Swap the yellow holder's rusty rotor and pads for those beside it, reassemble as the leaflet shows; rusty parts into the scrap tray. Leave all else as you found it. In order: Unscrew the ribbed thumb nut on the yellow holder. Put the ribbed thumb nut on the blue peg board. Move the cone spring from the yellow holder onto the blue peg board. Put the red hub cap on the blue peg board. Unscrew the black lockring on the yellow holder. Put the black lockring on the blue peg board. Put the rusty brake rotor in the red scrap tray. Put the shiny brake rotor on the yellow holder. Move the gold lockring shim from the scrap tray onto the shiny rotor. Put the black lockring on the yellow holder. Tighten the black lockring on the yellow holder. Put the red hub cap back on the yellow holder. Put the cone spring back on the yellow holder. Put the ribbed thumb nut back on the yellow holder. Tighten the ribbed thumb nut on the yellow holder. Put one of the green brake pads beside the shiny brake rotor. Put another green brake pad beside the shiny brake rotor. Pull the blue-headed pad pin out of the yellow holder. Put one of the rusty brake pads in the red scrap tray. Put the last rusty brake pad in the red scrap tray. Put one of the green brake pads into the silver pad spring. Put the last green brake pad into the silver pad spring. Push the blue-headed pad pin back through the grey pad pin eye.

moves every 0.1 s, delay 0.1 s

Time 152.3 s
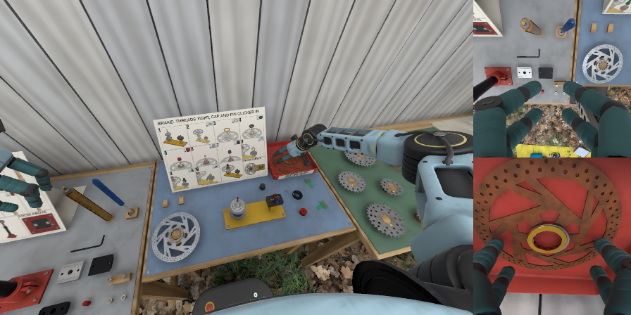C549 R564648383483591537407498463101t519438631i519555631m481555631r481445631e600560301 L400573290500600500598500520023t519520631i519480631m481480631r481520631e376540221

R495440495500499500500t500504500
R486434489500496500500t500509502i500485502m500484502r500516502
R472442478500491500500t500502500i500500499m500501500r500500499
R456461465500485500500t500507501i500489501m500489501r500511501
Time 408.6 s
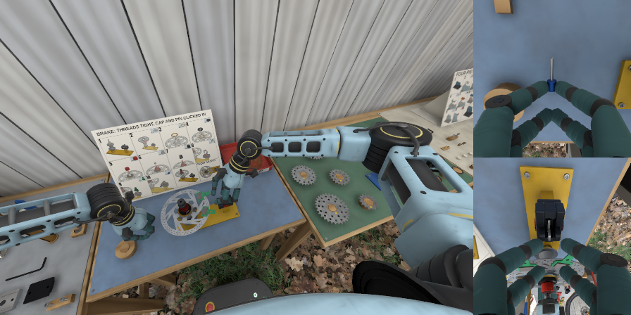C549 R489626318458587476537493408019t518483631i519517631m481517631r481483631e585562310 L425646296500600500595500531004t519510631i519489631m481495630r481505630e380553248

R500486499 Li497526485
R500485499 Li497526485
Li497526485
Li497526485
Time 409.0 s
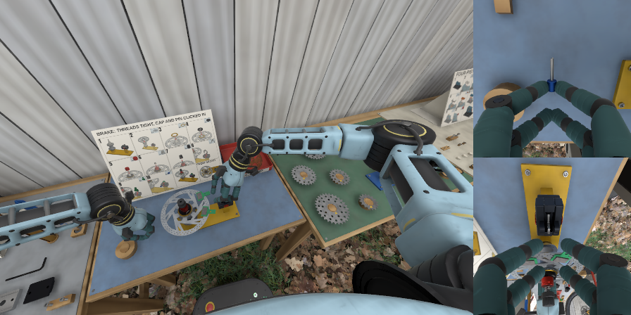C549 R489623318458587476537493407019t518483631i519517631m481517631r481483631e585560310 L425646296500600500595500531004t519510631i519489631m481495630r481505630e380553248

Li497526485
Li497526485
R501499499 Li497526485
R500499500498502500500 Li497526485
R498498506487513500500 Li497526485
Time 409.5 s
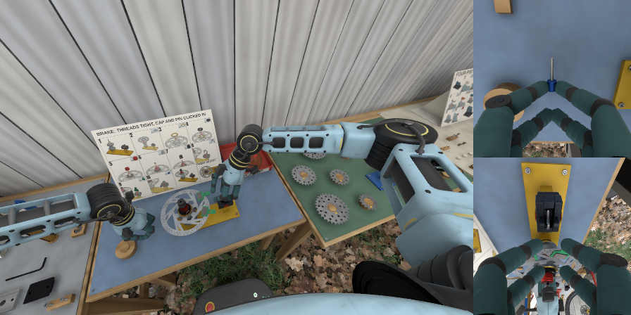C549 R489622318458587476537493408019t518483631i519517631m481517631r481483631e585560310 L425646296500600500595500531004t519510631i519489631m481495630r481505630e380553248

R494497512475524499500 Li497526485
R493497517465534499500 Li497526485
R492498519461538499500 Li497526485
R493501519460539499500 Li497526485
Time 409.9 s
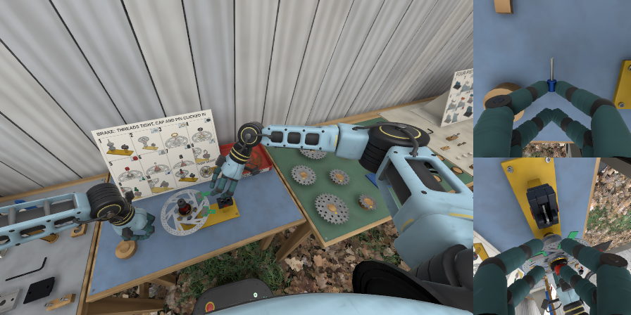C549 R487621322451580465513467406019t518483631i519517631m481517631r481483631e584562310 L425646296500600500595500531004t519510631i519489631m481495630r481505630e380553248

R494505518460539499500 Li497526485
R495509517460540499500 Li497526485
R496513516459540499500 Li497526485
R496515515459540499500 Li497526485
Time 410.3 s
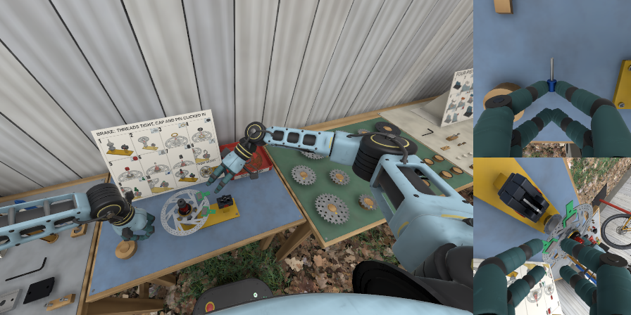C549 R485622327434563458475430433019t518483631i519517631m481517631r481483631e583568309 L425646296500600500595500531004t519510631i519489631m481495630r481505630e380553247

R497517513462538499500 Li497526485
R499513509472528499500 Li497526485
Li497526485
Li497526485
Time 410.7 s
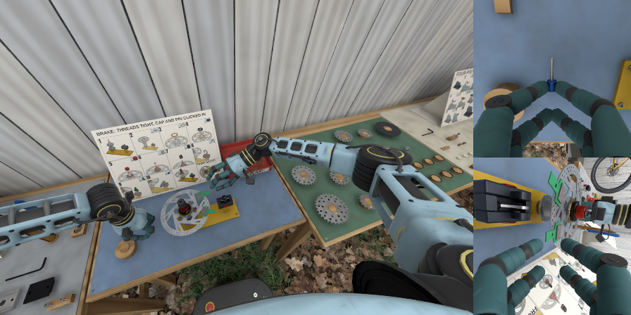C549 R483627332420548464457412478019t518483631i519517631m481517631r481483631e584575306 L425646296500600500595500531004t519510631i519489631m481495630r481505630e379553247

Li497526485
Li497526485
Li497526485
R498502498 Li497526485
R494507496500501500500 Li497526485
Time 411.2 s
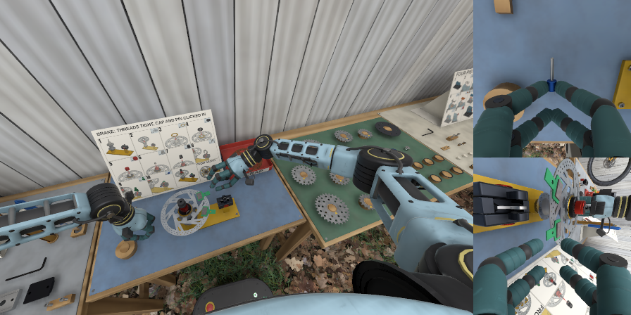C549 R483627332419547465457412482019t518483631i519517631m481517631r481483631e585576306 L425646296500600500595500531004t519510631i519489631m481495630r481505630e380553247

R489511494 Li497526485
R486512493 Li497526485
R486510493501501500500 Li497526485
R488508494 Li497526485
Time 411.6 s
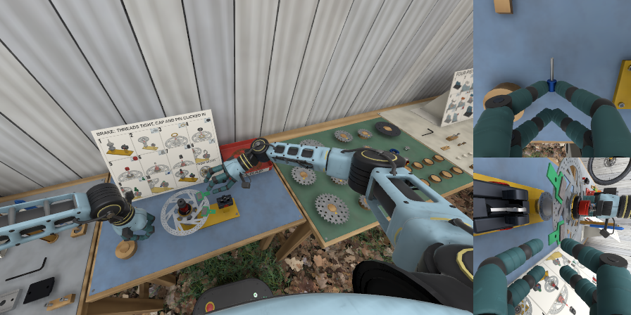C549 R480630331419547466456412483019t518483631i519517631m481517631r481483631e583577306 L425646296500600500595500531004t519510631i519489631m481495630r481505630e380553247

R492505495 Li497526485
Li497526485
Li497526485
R500500498 Li497526485
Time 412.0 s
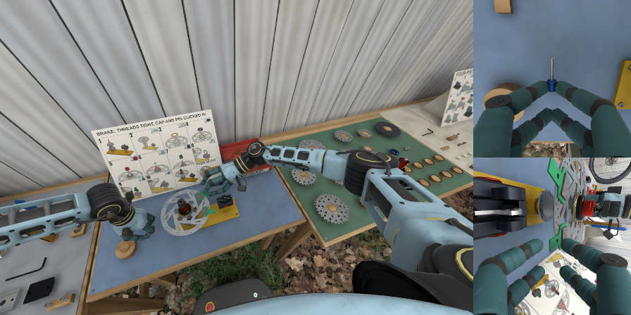C549 R477632329418547467456412482019t518483631i519517631m481517631r481483631e581579306 L425646296500600500595500531004t519510631i519489631m481495630r481505630e380553247

Li497526485
Li497526485
Rt500505500i500495500m500495500r500505500 Lt501485493i497526485
Li497526485
Rt500505500m500495500 Li497526485
Rt500505500i500495500m500495500r500505500 Li497526485
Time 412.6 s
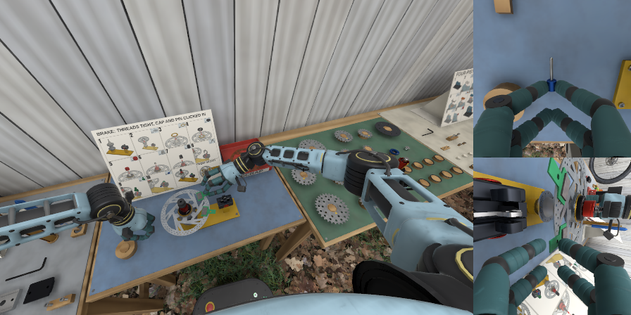C549 R477632329418547467456412482011t518487631i519514631m481513631r481487631e580579306 L425646296500600500595500531004t519510631i519489631m481495630r481505630e380553247

Rt500505500i500495500m500495500r500505500 Li497526485
Rt500505500i500495500m500495500r500505500 Li497526485
Rt500505500i500495500m500495500r500505500 Lt499485493i498526485
Rt500501500i500499500m500499500r500501500 Li498526485
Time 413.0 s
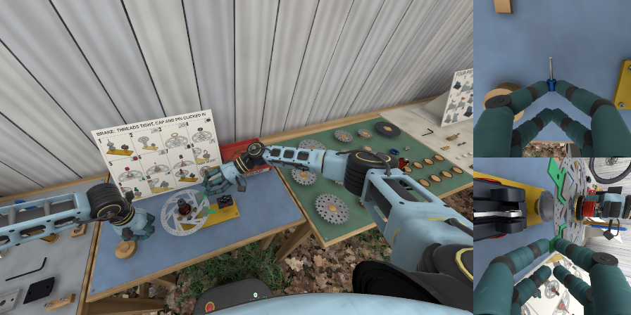C549 R477632329418547467456412482002t518492631i519510631m481508631r481492631e580579306 L425646296500600500595500531004t520510631i519489631m481495630r481505630e380553247

Rt500510495i500484492m500485492r500515492 Li498526485
Rt500519488i500470480m500472481r500528481 Li498526485
R500499499t500525482i500462470m500464471r500536471 Li498526485
R501497499t500524484i500464472m500466473r500534473 Li498526485
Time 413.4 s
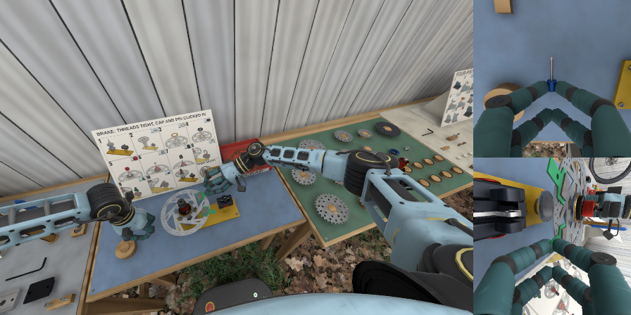C549 R477632329418547467456412482000t518494630i519507630m481505630r481495630e580579306 L425646296500600500595500531004t519510631i519489631m481495630r481505630e380553248

R501494499i500465473m500466473r500534473 Li498526485
R501490500500500500500i500466474 Li498526485
R501485500 Li498526485
R501481500 Li498526485
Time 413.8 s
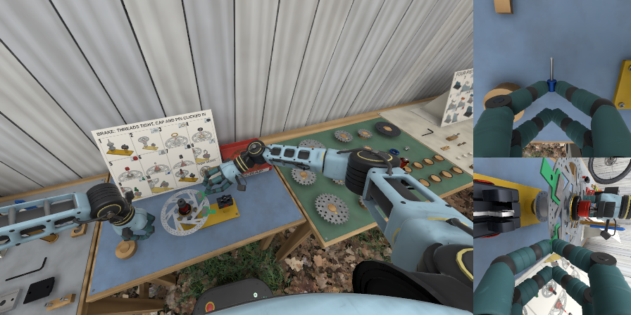C549 R477630329418547467456412482000t518495629i519506629m481505630r481495630e581578306 L425646296500600500595500531004t519510631i519489631m481495630r481505630e380553248

R501478499 Li498526485
R501483499 Li498526485
Li498526485
Rt501521487i500464472 Li498526485
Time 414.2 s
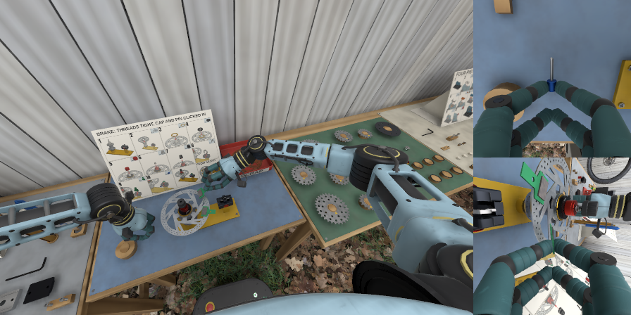C549 R477624329418547467456412482000t518496629i519507630m481505630r481495630e583575307 L425646296500600500595500531004t519510631i519489631m481495630r481505630e380553248

Li498526485
Li498526485
Li498526485
R501494499503492499500 Li498526485
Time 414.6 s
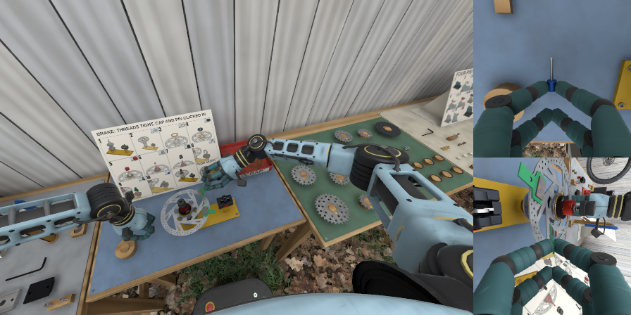C549 R477624329418547467456412482000t519496629i519507630m481505630r481495630e583575307 L425646296500600500595500531004t519510631i519489631m481495630r481505630e380553247

R503486499509476495500 Li498526485
R504480499515462492500 Li498526485
R505478499518453490500 Li498526485
R506480497519450489500 Li498526485
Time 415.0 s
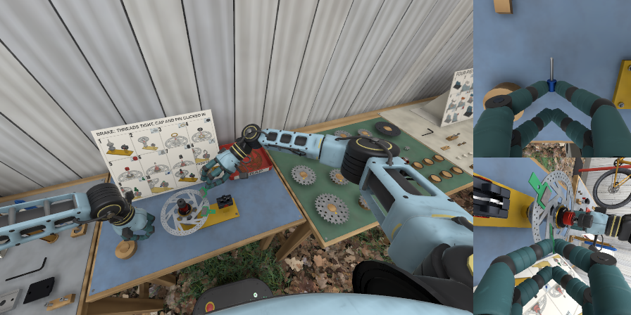C549 R478620329431555452459417463000t519496629i519507630m481505630r481495630e577572310 L425646296500600500595500531004t519510631i519489631m481495630r481505630e379553248

R507485495520448488500 Li498526485
R508491493520448488500 Li498526485
R509498492520447488500 Li498526485
R511503491520447488500 Li498526485
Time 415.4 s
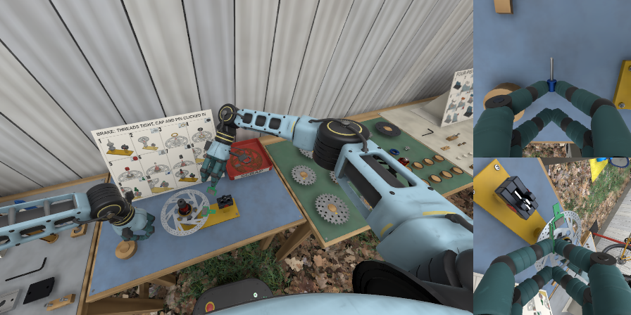C549 R481617327471573438482432429000t519496629i519507630m481505630r481495630e559563314 L425646296500600500595500531004t519510631i519489631m481495630r481505630e380553247

R512509491520447488500 Li498526485
R511510492517456490500 Li498526485
R508507495511471493500 Li498526485
Li498526485
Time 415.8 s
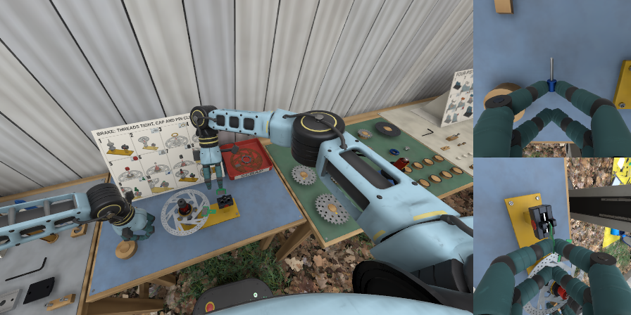C549 R485620325511586450517448416000t519496629i519507630m481505630r481495630e544558313 L425646296500600500595500531004t519510631i519489631m481495630r481505630e380553247

Li498526485
Li498526485
Rt499520488i501463471 Li498526485
R501500499499500500500 Li498526485
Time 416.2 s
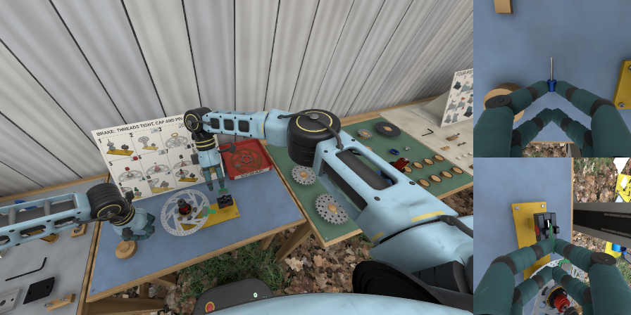C549 R486620325517587453523450416000t519496629i519507630m481505630r481495630e542557313 L425646296500600500595500531004t519510631i519489631m481495630r481505630e380553247

R501503500493498500500 Li498526485
R500506501487496499500 Li498526485
R500508501484496498500 Li498526485
R500509501485497497500 Li498526485
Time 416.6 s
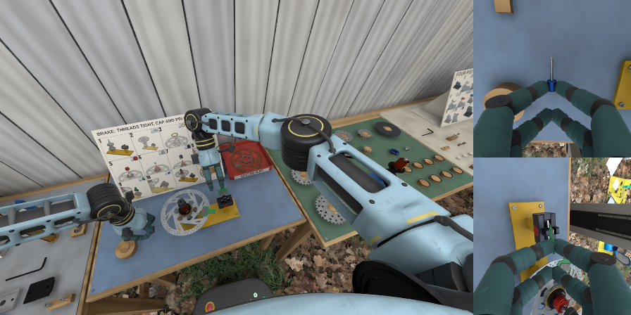C549 R486621325519582447524443421000t518496629i519507630m481505630r481495630e538559312 L425646296500600500595500531004t519510631i519489631m481495630r481505630e380553247

R501508498489499497500e441521462 Li498526485
R502506495e452517465 Li498526485
Re477508482 Li498526485
R503502496e504498502 Li498526485
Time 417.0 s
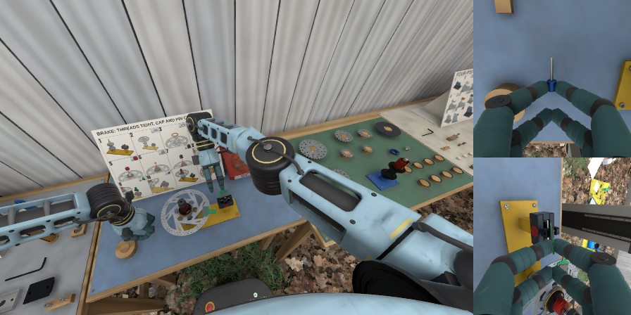C549 R486624325522574437523433429000t518496629i519507630m481505630r481495630e521565302 L425646296500600500595500531004t519510631i519489631m481495630r481505630e380553247

R503501496501500501500e521491517 Li498526485
R504502496502500501500e527486520 Li498526485
R504501495505500502500e531483523 Li498526485
R504499494509500503500i501463470e538476523 Li498526485
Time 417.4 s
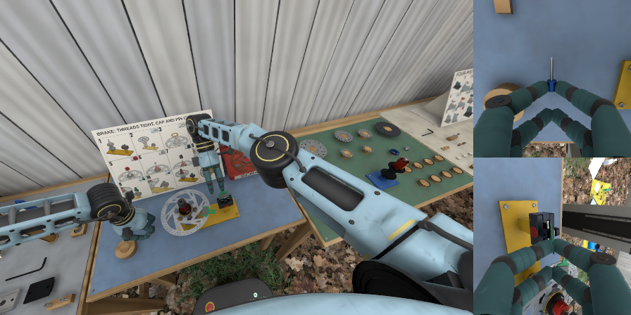C549 R486625325522575438524434428000t518496629i519507630m481505630r481495630e524564304 L425646296500600500595500531004t519510631i519489631m481495630r481505630e380553248

R503498494509500504500 Li498526485
R503497495 Li498526485
R502498497 Li498526485
Li498526485
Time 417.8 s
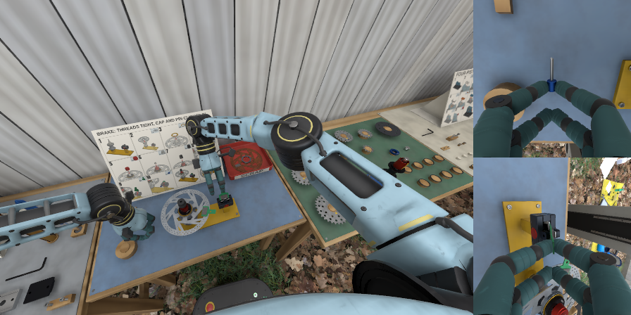C549 R486625323520581445526441423000t518496629i519507630m481505630r481495630e534557310 L425646296500600500595500531004t519510631i519489631m481495630r481505630e380553248

Li498526485
Li498526485
Li498526485
Li498526485
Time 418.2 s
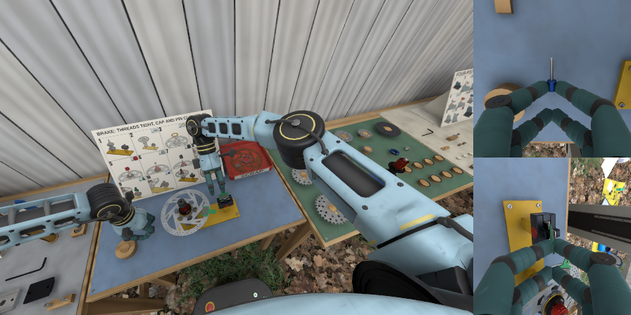C549 R486625323519581445526441423000t518496629i519507630m481505630r481495630e535557311 L425646296500600500595500531004t519510631i519489631m481495630r481505630e380553247

Li498526485
R502499498 Li498526485
Li498526485
Li498526485
R502499499t501520489i500463469 Li498526485
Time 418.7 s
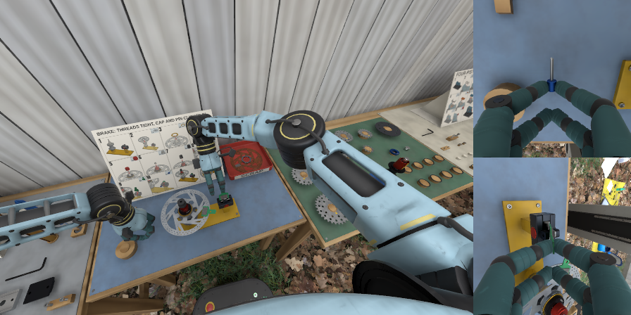C549 R487625323519581445526441423000t518496629i519507630m481505630r481495630e536556311 L425646296500600500595500531004t519510631i519489631m481495630r481505630e380553247

Li498526485
Li498526485
R502499498503501500500 Li498526485
R503498496512501502500 Li498526485
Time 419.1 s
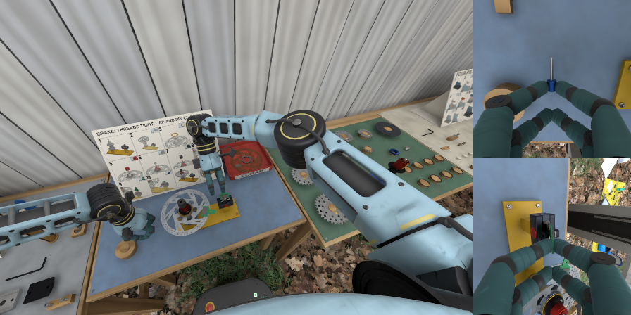C549 R487625323519581445526441423000t519495629i519506630m481505630r481495630e536556311 L425646296500600500595500531004t519510631i519489631m481495630r481505630e380553247

R504498492522502504500 Li498526485
R505497489528502507500 Li498526485
R505496488529501509500 Li498526485
R505496488528500510500 Li498526485
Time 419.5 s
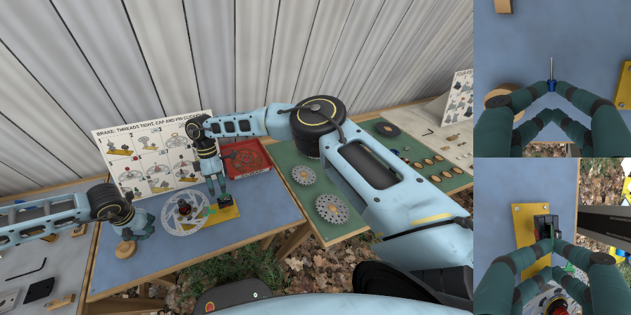C549 R487625322516591461526458413000t519495629i519506630m481505630r481495630e544548313 L425646296500600500595500531004t519510631i519489631m481495630r481505630e380553247

R504497488526500510500 Li498526485
R504498490522500509500 Li498526485
R503499491517500507500 Li498526485
R503500494511500505500 Li498526485
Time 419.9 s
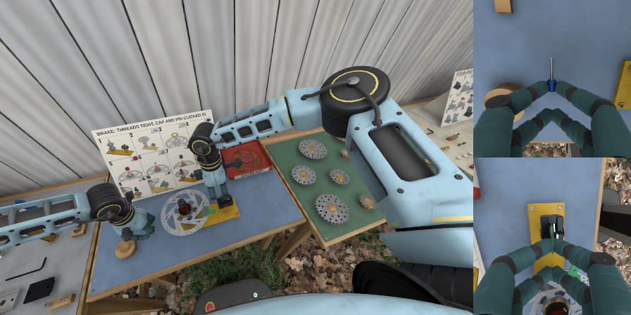C549 R488624320507599490529489405000t519495629i519506630m481505630r481495630e553537314 L425646296500600500595500531004t519510631i519489631m481495630r481505630e380553248

R502501497507500503500 Li498526485
R501502499502500501500 Li498526485
R501502500 Li498526485
Li498526485
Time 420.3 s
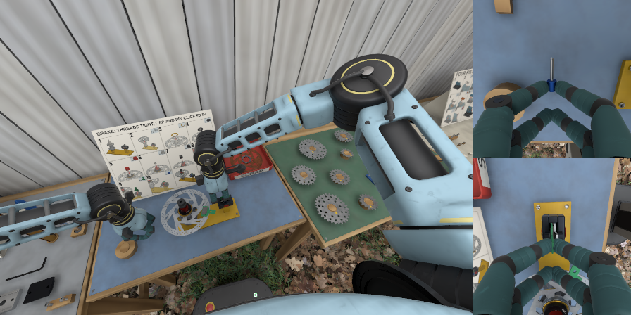C549 R488625319502600500529500404000t519495629i519506630m481505630r481495630e555534313 L425646296500600500595500531004t519510631i519489631m481495630r481505630e380553248

R501501499 Li498526485
Li498526485
Li498526485
Li498526485
Li498526485
R501499500498499502500 Li498526485
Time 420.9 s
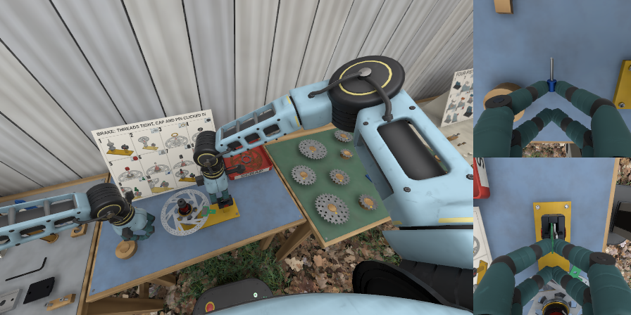C549 R488625319503600500529499404000t519495629i519506630m481505630r481495630e554534313 L425646296500600500595500531004t519510631i519489631m481495630r481505630e380553248

R501498501496497505500 Li498526485
R502498502494497507500t499521488i501463469 Li498526485
R504499503492498509500i501463468 Li498526485
R504500502492499508500i501463468 Li498526485
